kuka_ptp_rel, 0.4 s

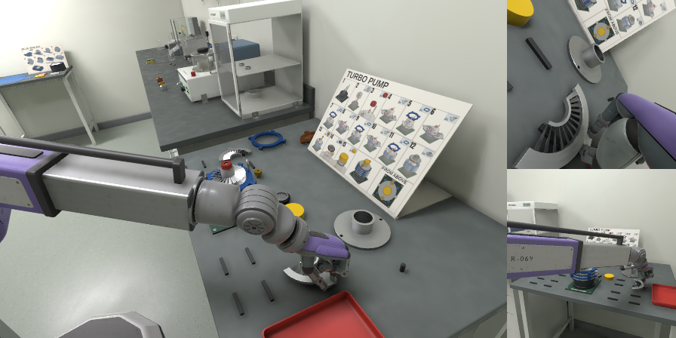R joints 41 79 220 6 -38 -40, 669 -528 17, -6 -34 -94, 98 -19 0, 0, tips 14 34 121, 16 58 121, 7 33 70, -8 29 65, -17 31 57. Torso joints 689. Base. Camera 401 -760 516, 41 73 -54, 83 -54 -11

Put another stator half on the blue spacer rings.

PTP_REL {A1 -0.01, A2 3.28, A3 -7.9, A4 -0.40, A5 -3.27, A6 0.52}
